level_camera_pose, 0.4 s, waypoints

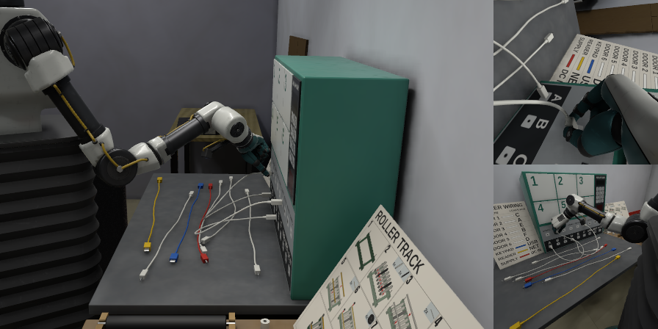R 65 426 1371, 64 77 3, -9 4 100, 0, tips 16 37 124, 17 58 125, 7 45 63, -10 43 56, -22 42 51. Base. Camera 1386, 1 28 96, 100 -2 0
R516607593564577503491504600000t500500500i500500500m500500500r500500500l500500500 B500500500

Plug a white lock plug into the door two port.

R519606592565576503491504599000t504531484i505467482
